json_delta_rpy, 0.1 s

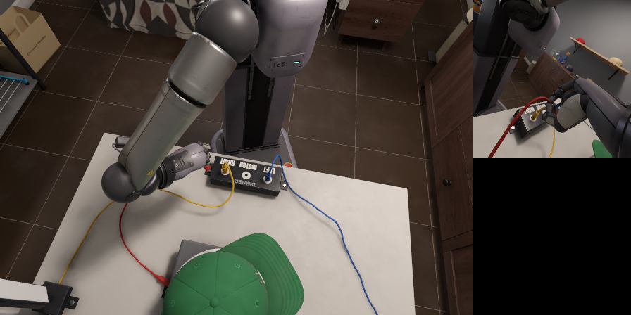R 325 -249 148, -35 25 -90, -18 93 33, 0, tips 14 31 90, 16 44 92, 6 38 53, -9 36 47. Base. Camera 652 -241 755, -45 10 -89, 19 98 2

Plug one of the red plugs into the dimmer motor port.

{"arm": {"position": {"x": -4.2, "y": 16.8, "z": 1.8}, "rotation": {"roll": -1.9, "pitch": 5.3, "yaw": -3.2}, "grip": 0.01}}
